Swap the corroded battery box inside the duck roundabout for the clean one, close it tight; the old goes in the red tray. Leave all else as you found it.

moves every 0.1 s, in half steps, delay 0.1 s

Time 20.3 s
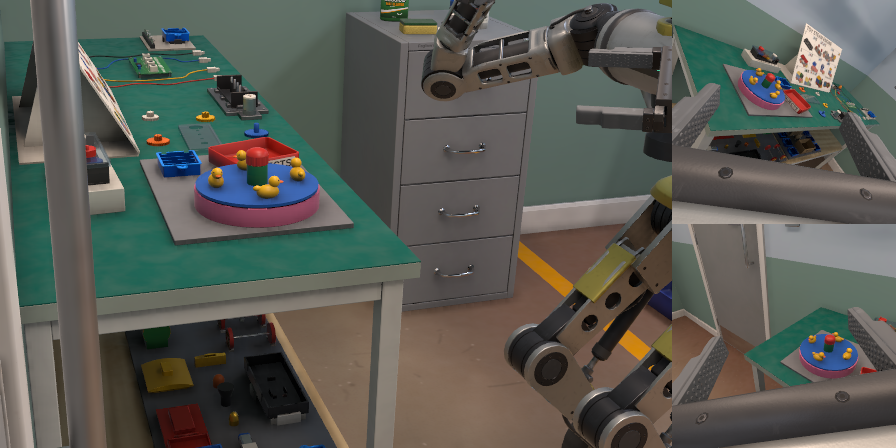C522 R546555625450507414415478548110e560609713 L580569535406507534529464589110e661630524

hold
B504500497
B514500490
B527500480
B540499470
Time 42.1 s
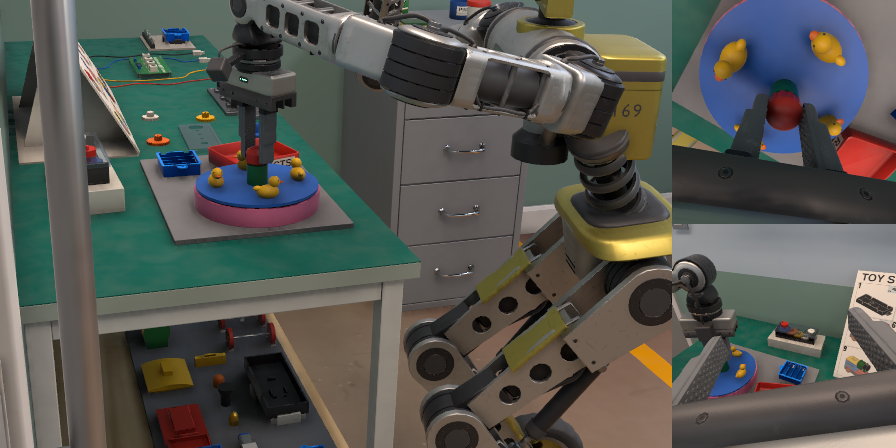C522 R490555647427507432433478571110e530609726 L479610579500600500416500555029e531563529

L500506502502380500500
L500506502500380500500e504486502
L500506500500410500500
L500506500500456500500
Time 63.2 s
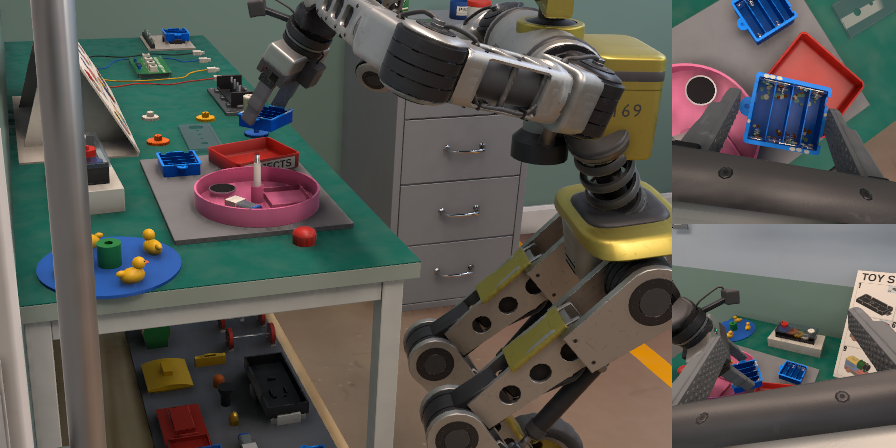C522 R490555646427507432433478571110e530609726 L478603613458586529557500582076e529564531

L478514568500560500500
L486540545500540500500
L492552523502520502500
L497550506500508502500
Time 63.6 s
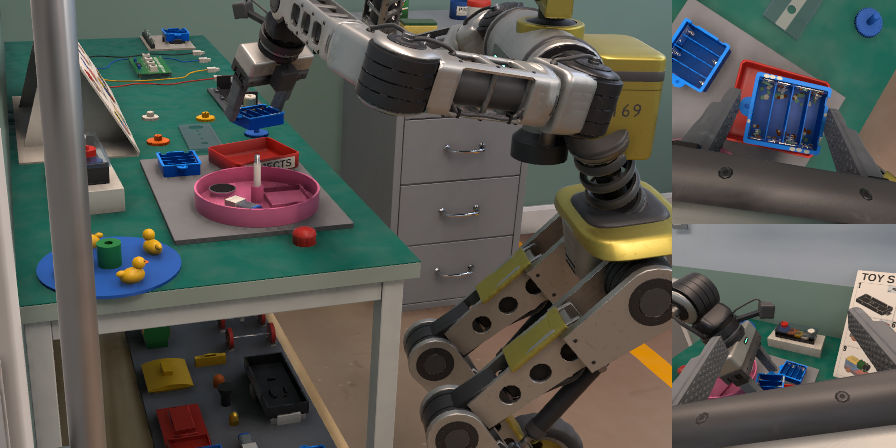C522 R490555646427507432433478571110e530609726 L474609623470586541580500560076e524570537

L500534500500502500500
hold
hold
hold
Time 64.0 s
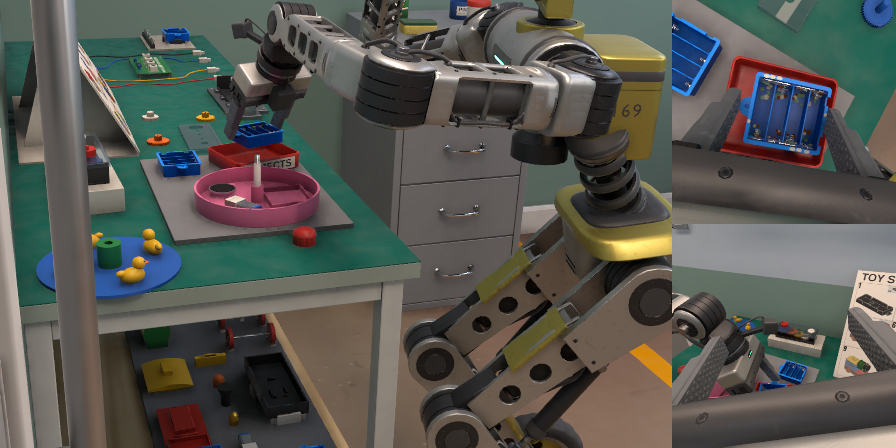C522 R490555646427507432433478571110e530609726 L474614623470586541581500559076e524573537

L500500500
L500504500
L500520500
L502536498500502500500
L502542498
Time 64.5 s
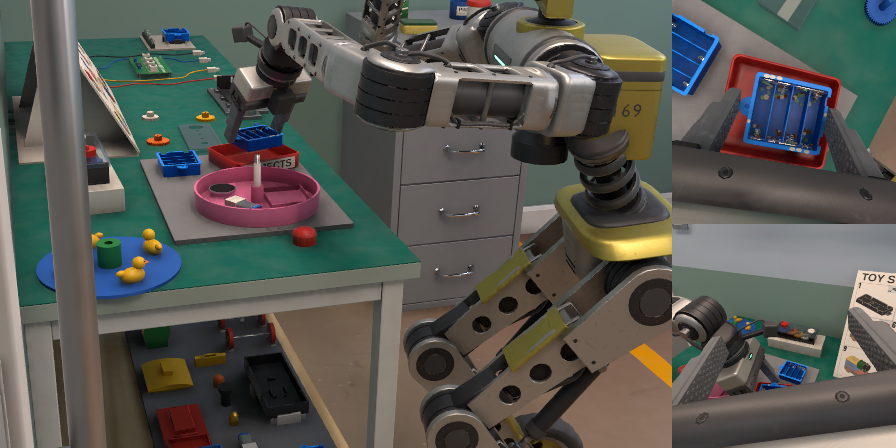C522 R490555646427507432433478571110e530609726 L474618623470586541581500559076e524575537

L500538500500502500510
L500524500500500500508
hold
L500500500
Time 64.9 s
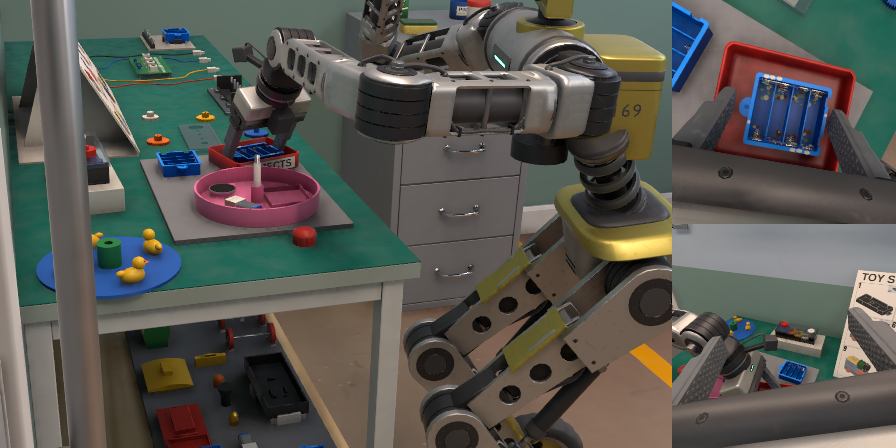C522 R490555646427507432433478571110e530609726 L474623623470586542581500559084e523577536

hold
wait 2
L500478500
L496458498500496500500
L481444494500480502500
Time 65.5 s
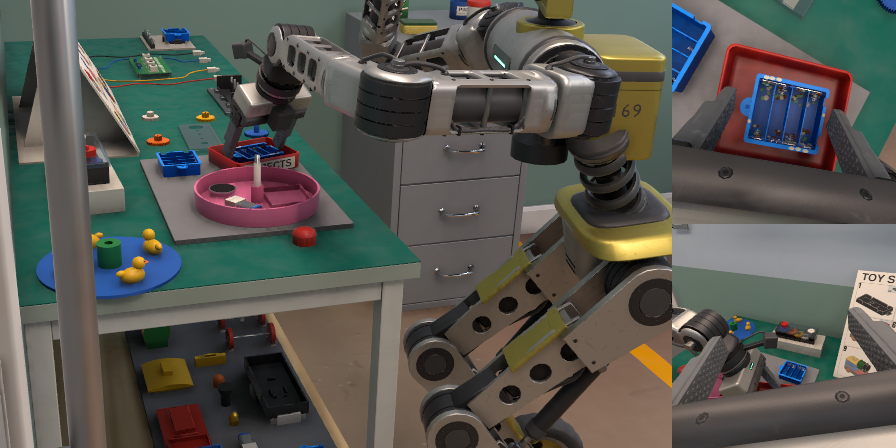C522 R490555646427507432433478571110e530609726 L474619623470586541580500559084e524575536

L465448489502458502506e499458514
L446460485502438502500
L434476480502424502500
L430484476502418504500
